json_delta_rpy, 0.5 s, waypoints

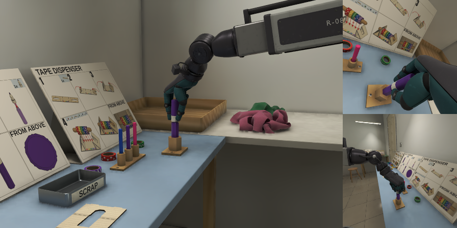R 635 -252 913, -1 0 -100, 70 -72 -1, 14, tips 16 34 121, 24 62 123, 6 62 122, -8 29 64, -17 31 56. Base. Camera 516 857 1117, 12 -98 -17, -99 -12 -1

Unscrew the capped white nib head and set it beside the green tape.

{"arm": {"position": {"x": -1.0, "y": -2.8, "z": 0.5}, "rotation": {"roll": 0.2, "pitch": -0.1, "yaw": 57.8}, "grip": 0.00, "thumb": {"thumb_x": -1.6, "thumb_y": 13.1, "thumb_z": -4.8}, "index": {"index_x": -2.5, "index_y": -9.0, "index_z": -2.5}, "middle": {"middle_x": -0.6, "middle_y": -9.1, "middle_z": -3.7}, "ring": {"ring_x": -0.2, "ring_y": 0.3, "ring_z": -1.3}, "little": {"little_x": 0.5, "little_y": 0.0, "little_z": 0.7}}, "base": {"forward": -0.2, "left": 0.1, "turn_left": 0.0}}
